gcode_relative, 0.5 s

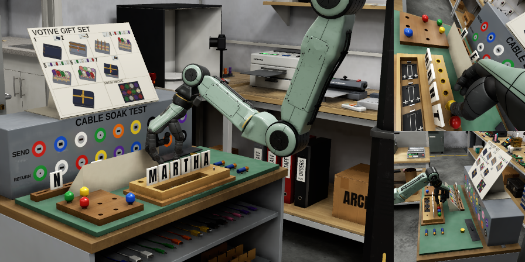R 573 37 97, -13 -9 -99, 81 57 -16, 28, tips 19 33 149, 30 80 150, 8 80 150, -13 48 79. Base. Camera -462 1568 627, 51 -83 -24, -85 -52 1

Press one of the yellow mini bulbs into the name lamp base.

G91 G1 X-0.5 Y-0.7 Z-23.5 A0.0 B0.0 C0.0 S27.6
